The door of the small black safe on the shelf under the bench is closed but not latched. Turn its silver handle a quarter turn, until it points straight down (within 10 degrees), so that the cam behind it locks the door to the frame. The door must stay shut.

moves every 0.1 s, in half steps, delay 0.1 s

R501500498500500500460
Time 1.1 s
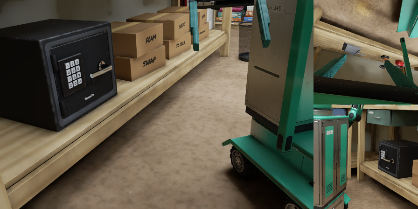C524 R540533399495561421599496491128e535398487

R488506512503502502460
R466518533510506506460
R447526555517510507500
R434530568520514509460
R427530576521514512460e503492518
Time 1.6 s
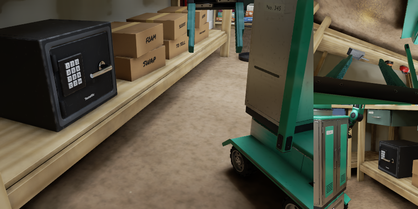C524 R529539410486568428599503484080e535396489

R428530578521514512460e502494515
R429528581522514511485e502496515
R429526581520514509500e501500517
R432524580519514511500e500502516
R431522582521514512500e500504516
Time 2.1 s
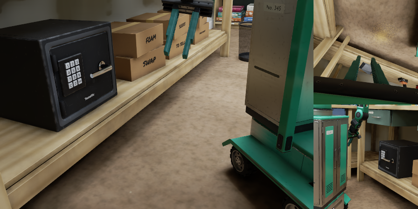C524 R509547432470578444595517473035e536393490

R432520583521514512500e498506515
R434520584519514511500e497510512
R435520587521516512500
R435518582521514512500
R436518585522514511500
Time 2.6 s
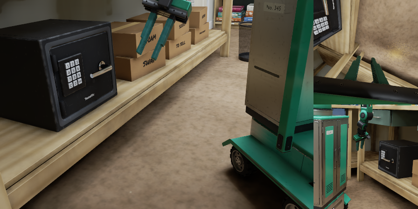C524 R490552456456582464588533466035e536394491

R437518586522514511500e494522506
R436516585521516512500e493528500
R436518585521516512500e490534501
R437520583523514512500e489542498
R437522583525514513500e489548496
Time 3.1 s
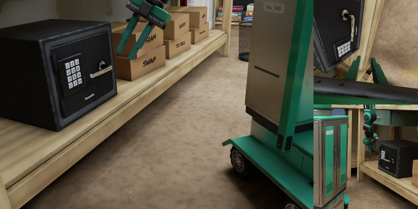C524 R472558480444581487579548462035e534399489

R441524577525516513500e488554493
R449522563521514512500e490556494
R467516541515510509500
R486506515
R498500499
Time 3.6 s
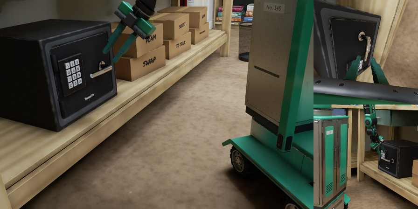C524 R460563494436577504571561463035e533408486

hold
hold
hold
hold
R502498497
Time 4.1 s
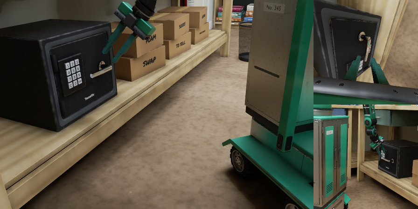C524 R460563494436577505570561463035e533408486

hold
hold
R496504500
R472532497500498500500
R449562496
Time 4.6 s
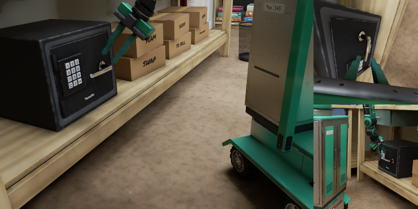C524 R458566494436577504571561464035e532412486

R447564499e493592508
R458548501500498500478
R472532500
R483520501
R491508499
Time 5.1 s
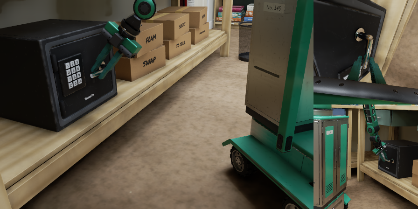C524 R448578494436577504571560464017e531427486

R494506499500500500491
R494504499502500501492
R494508499503500499492
R491518504509500496500
R487532506517498491500
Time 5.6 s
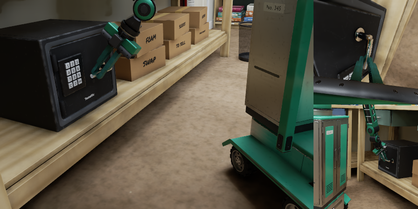C524 R448579494437578506572561465017e531428485

R487540511523498488500
R489540514530500485500
R493536517532502484500
R493536519531500486500
R496536523532498484500
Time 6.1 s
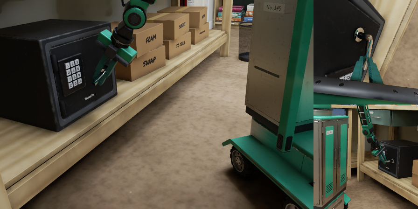C524 R448585496449581527580557482017e532437470

R496536526532494484500
R498536531531490486500
R500536535530486485500
R503534539526480483500
R504532540521474480500
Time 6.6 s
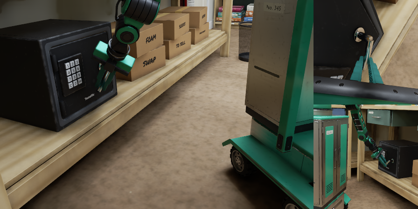C524 R450592500457578545588547504017e537453460

R505526543521470480500e511548509
R508522542518468481500e508538510
R509516540519470479500
R512512539519472476500
R512508539520468477500
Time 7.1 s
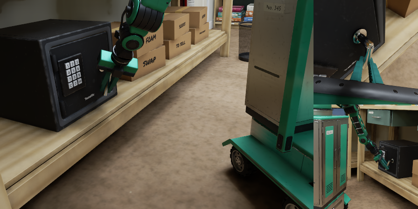C524 R452597507456577545589532533017e539457457

R513504538521468476500
R514500536519470476500
R515498534519472476500
R517496534521472476500
R517494531520472477500
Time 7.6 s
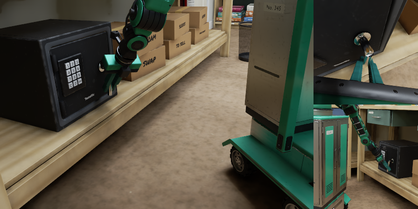C524 R454598512455577545579511560017e540459455

R516492528518476478500
R515492523513484482527
R516492505506496490500
R516494489502506497500
R514494488501506498500
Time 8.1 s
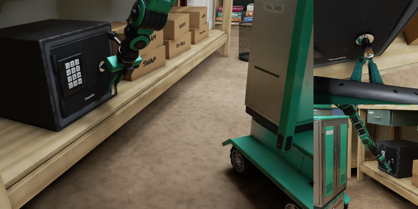C524 R455598514456577546573501569017e540459454

R515494486
R503492495
hold
hold
hold
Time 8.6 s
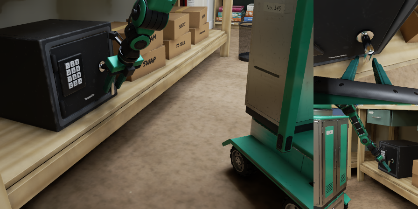C524 R456598512457578546573500568044e540458453

hold
hold
R499498502
hold
hold
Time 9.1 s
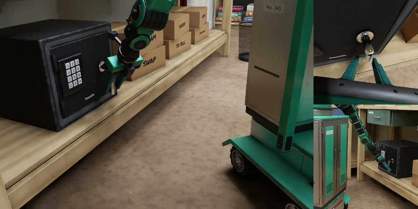C524 R456598512457578546573500568044e540458453

R501496498
hold
R502494497
R513476487
R527454474500500500537e497456470
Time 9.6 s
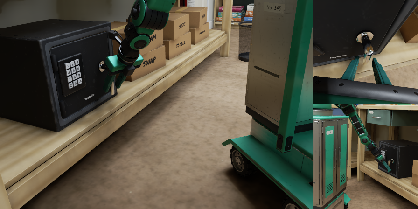C524 R457596511457578546573500568044e540455451

R546440465e500434453
R565438462e503428451
R572438461e507428453
R570442465e510436459
R558454472e507452472
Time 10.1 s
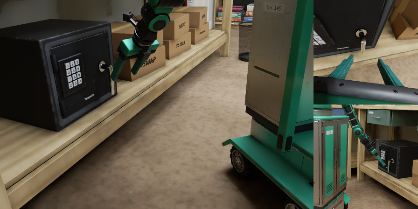C524 R474579501457578546573501568081e542434435

R542466481e505468484
R522482490
hold
hold
hold
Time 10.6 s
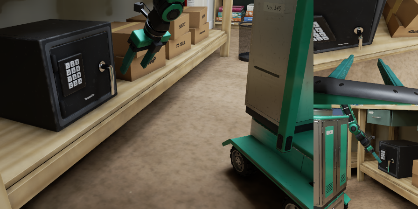C524 R480575499457578546573500568081e544429431

R501498498
hold
hold
hold
hold
